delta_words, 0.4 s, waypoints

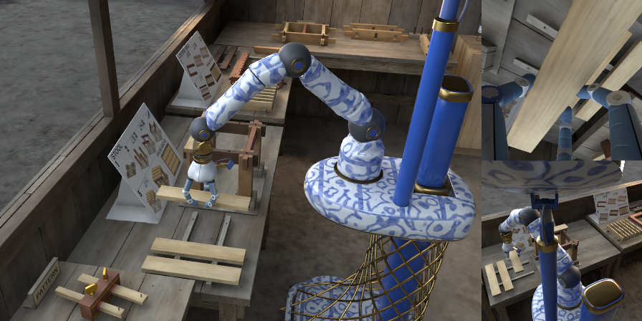R -97 902 1220, -1 100 0, -18 0 -98, 53, tips 0 -49 147, 20 19 144, -20 20 144. Base. Camera 1816, 1 53 85, 100 -3 0

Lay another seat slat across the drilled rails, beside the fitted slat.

R left 25 up 87 away 62 cw 16 tipleft 1 close 15t500523496i493486495m507486495 B500500500
